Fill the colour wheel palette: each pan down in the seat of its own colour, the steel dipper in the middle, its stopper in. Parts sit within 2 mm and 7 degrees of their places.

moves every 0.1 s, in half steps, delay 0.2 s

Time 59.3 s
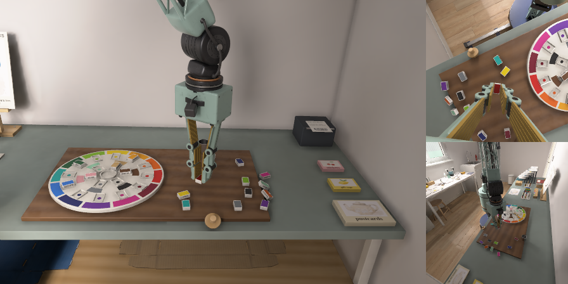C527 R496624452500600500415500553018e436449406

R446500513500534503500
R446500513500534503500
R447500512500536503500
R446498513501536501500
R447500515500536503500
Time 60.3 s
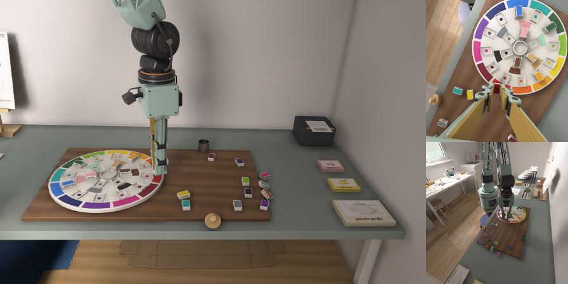C527 R469624459500600500464500593018e421443411

R476502507500528503500
R483504505500522503500
R489504503501514501500
hold
hold
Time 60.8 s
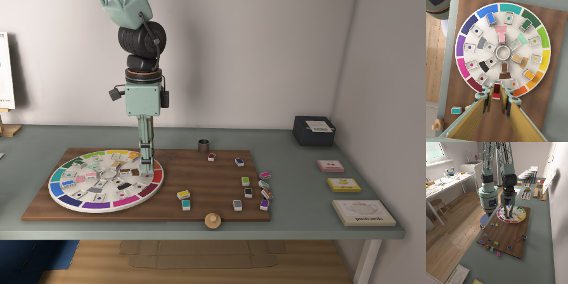C527 R460625461500600500492500600018e416441413

hold
hold
R499504501
R497510500499502499500
R499512499
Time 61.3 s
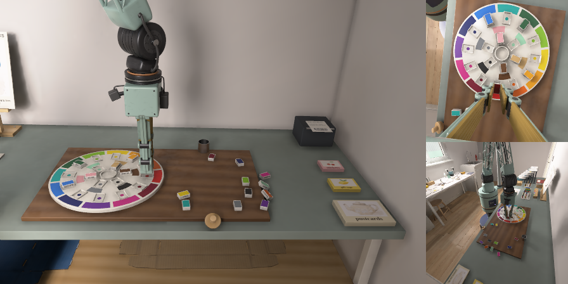C527 R460625461500600500494499600018e416441413

R500512500500500500500
R500510500
R500508500
hold
hold
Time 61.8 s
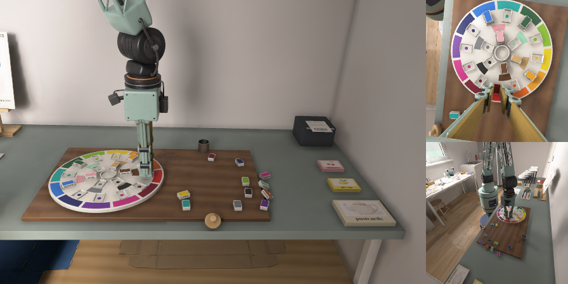C527 R459628461500600500495500600018e418443415

R500502500500500500510
R500502500500500500508
hold
hold
hold
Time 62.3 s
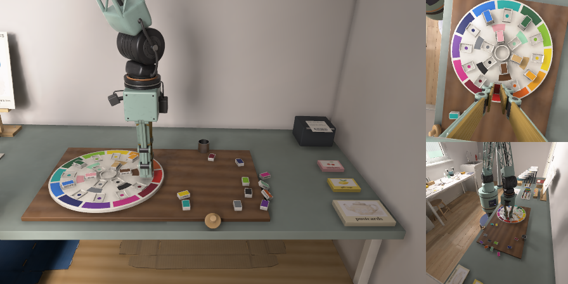C527 R459628461500600500495500600018e418443415

hold
R500492500
R500480500500498500500
R509474497500490500500
R527478491500476500500
R551486484499468501500
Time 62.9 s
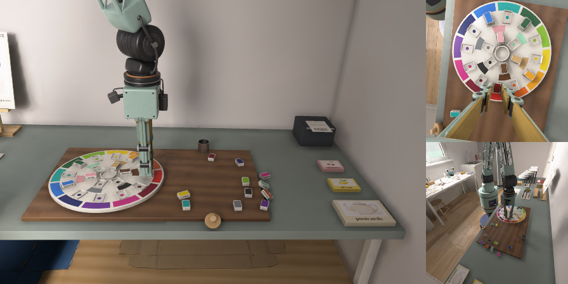C527 R459627461500600500494500600026e417442414

R573492477499466501500
R587496472500466500500
R591498468501464499500
R594500468500464497500
R595502469499466496500
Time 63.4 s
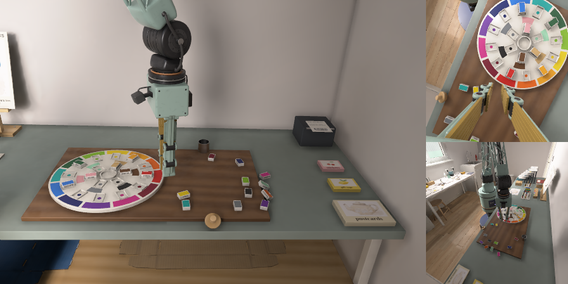C527 R477623455499600500464499593026e424443409

R595502469499466496500
R595500469499466496500
R597500468499466496500
R597500468499466496500
R597500468499466496500
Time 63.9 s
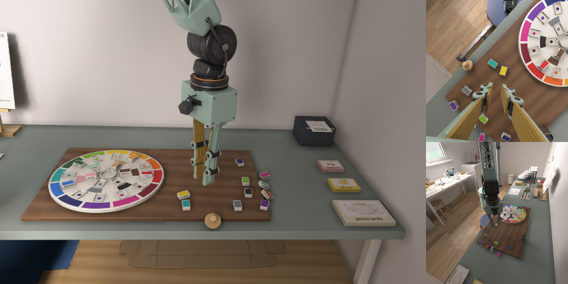C527 R503623447499600501435499576026e438448403

R595502469500464497500
R591502470500464497500
R584504472499466496500
R570508477499468496500
R555512483499470496500
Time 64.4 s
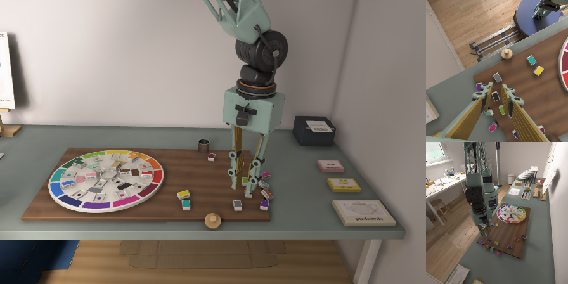C527 R528623438498600501414498550026e452456398

R538512488500476494500
R524510493500484494500
R511508497500490497500
hold
R500502500
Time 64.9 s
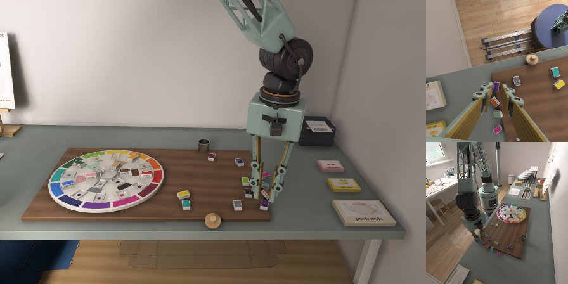C527 R539625434499600500405499530026e460462396

R500500500
hold
hold
hold
R500512500
R500522500
